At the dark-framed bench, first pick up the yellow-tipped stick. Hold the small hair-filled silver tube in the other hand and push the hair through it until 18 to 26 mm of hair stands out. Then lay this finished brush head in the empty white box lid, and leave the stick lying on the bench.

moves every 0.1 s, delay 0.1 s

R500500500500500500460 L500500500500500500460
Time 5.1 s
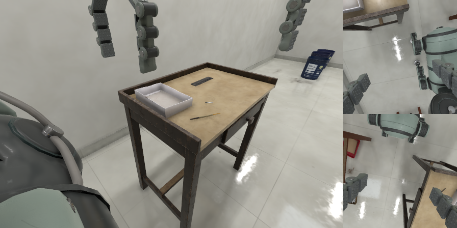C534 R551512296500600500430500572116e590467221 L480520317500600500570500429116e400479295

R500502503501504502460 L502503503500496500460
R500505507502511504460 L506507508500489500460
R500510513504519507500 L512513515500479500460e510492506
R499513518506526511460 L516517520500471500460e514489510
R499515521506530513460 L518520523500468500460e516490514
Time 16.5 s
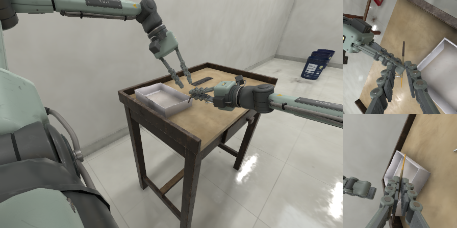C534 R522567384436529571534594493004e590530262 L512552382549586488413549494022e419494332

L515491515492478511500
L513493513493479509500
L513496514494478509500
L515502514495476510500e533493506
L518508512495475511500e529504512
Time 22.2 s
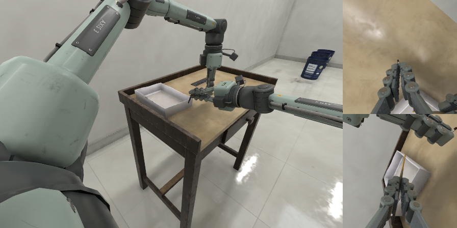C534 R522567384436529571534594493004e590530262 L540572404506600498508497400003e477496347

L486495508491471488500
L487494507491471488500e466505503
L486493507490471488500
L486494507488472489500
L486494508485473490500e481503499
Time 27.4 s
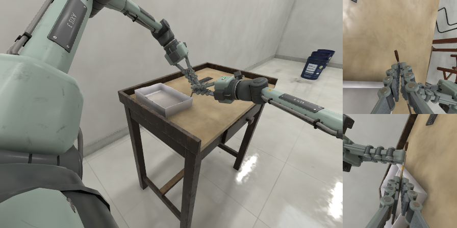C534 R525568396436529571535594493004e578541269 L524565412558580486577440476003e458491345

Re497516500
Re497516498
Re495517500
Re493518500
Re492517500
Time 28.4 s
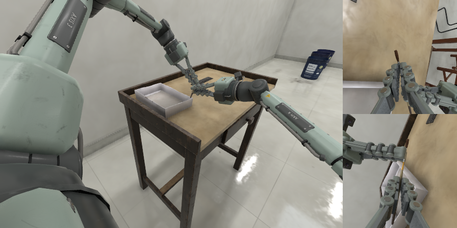C534 R525568394437529572535594493005e577556266 L524565412558580486576440476003e458491345

R495500480500500498500
R495500476500499493500 L497500499501501502500
R497499475499498482500 L489499497502503506500
R499499476499498471500e522453497 L479497494505506511500
R502498477498498466500e513445501 L466495491508509518500
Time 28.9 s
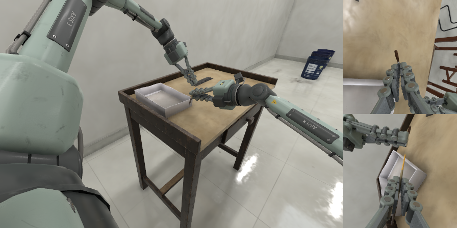C534 R522568382441537571547588493004e590551260 L522565411555583486578444473003e458489344

R503498477497497465500 L457493489509512523500
R504497477496496466500 L453492488509513526500
R503497477495495466500 L453495488509512525500e502474480
R504497477493493466500 L459502490509511522500e492483486
R502500480491493469500 L469510493506509517500e492492493
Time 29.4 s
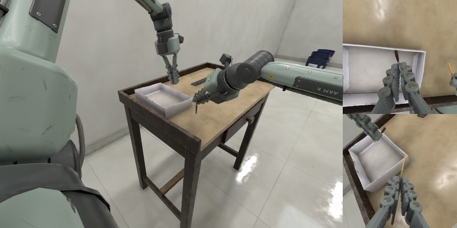C534 R524566370472569566591541495004e591522261 L500561406515599494585484450003e459475334

R502510491492495475500 L485516497503505509500e497500500
R501519502495496483500 L496516499
R499520508497497492500 L500511500
R499516509499499498500
R499508506
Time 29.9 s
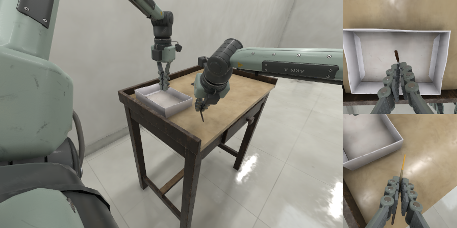C534 R525572366497583556600502501004e580512266 L491568404500600500582500443003e458474333

hold
hold
R500506503 L500507500
R500512507 L500516500
R499515509 L500523500
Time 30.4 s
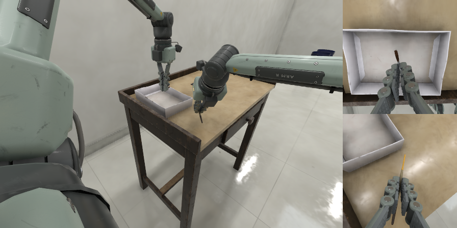C534 R525575369497582557600502501004e579515267 L492569404500600500582500443003e458474334

R499514509 L500525500
R499511507 L500520500501499500500
R500508505 L500515500
R500505503 L500509499
R500504503 L500507500
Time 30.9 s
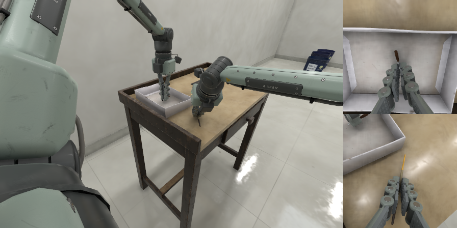C534 R525582373497583556600502501004e576519270 L492580404500600500582500443003e459478337

L500504500
R500501501
hold
hold
L500500500500500500510
hold
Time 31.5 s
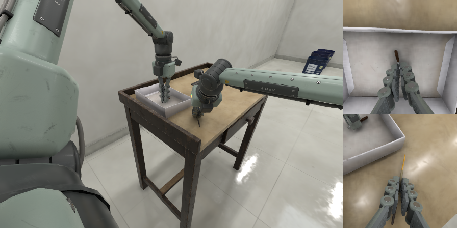C534 R525583373497582557600502501004e575520270 L492582404500600500582500443003e459478337

hold
hold
hold
hold
R500501500500500500514
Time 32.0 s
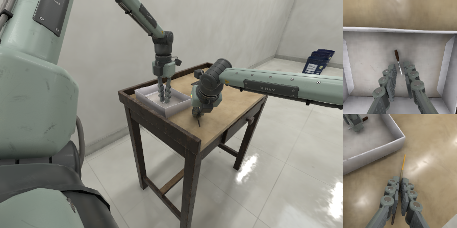C534 R525583373497582557600502501004e575520270 L492582404500600500582500443016e459478337

hold
hold
hold
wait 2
R500501500 L500500501
R500496497 L500494501
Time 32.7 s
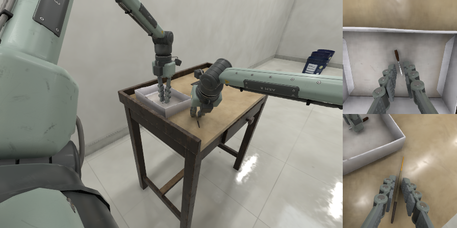C534 R525583373497582557600502501019e575520270 L492582404500600500582500443016e459478337

R500489492 L500487500
R501480487 L500479499
R502475483500500500525 L500473499500500500529
R501471480 L500468500
R501468478 L500467500
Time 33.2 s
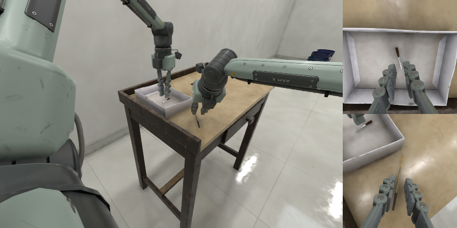C534 R525575368497582557600502501020e579515267 L492573404500600500582500443016e458475334

R501473481 L500473500
R501482487 L500481500
R500492494 L500491501
hold
hold
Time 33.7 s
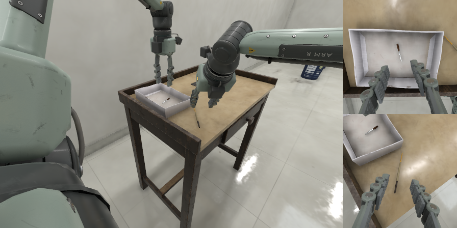C534 R526563360497582557600502501045e584507262 L492561404500600501582500443045e458471331

hold
hold
hold
hold
hold
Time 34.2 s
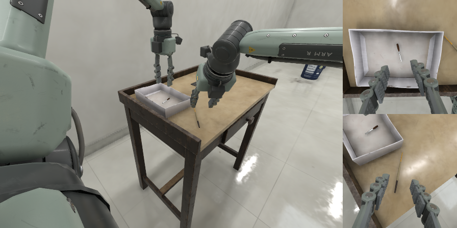C534 R525563360497582557600502501045e584507262 L492561404500600500582500443045e458471331

hold
hold
hold
hold
hold
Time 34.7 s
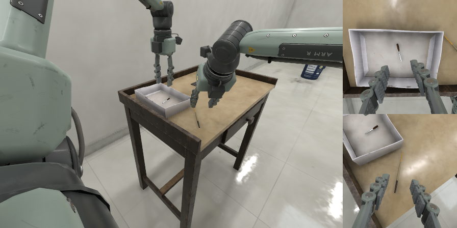C534 R526563360497582557600502501045e584507262 L492561404500600500582500443045e458471331

done
